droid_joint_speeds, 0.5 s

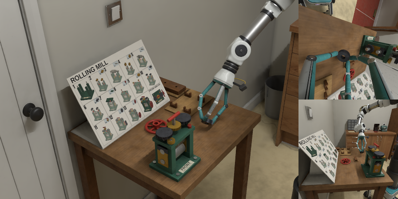R joints 52 73 -99 107 -81 14 148, 418 -174 66, 34 57 -75, 60 48 64, 29, tips 0 -45 201, 8 4 200, -8 3 200. Torso joints 530. Base. Camera 198 1083 972, 28 -79 -54, -95 -30 -6

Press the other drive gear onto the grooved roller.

[-0.79, -0.21, 0.72, -0.11, 1.44, 0.23, -0.23, 0.92, 0.000, 0.000, 0.000, 0.000, 0.000, 0.000, 0.000, 0.000, 0.000, 0.000, 0.000, 0.000, 0.000]
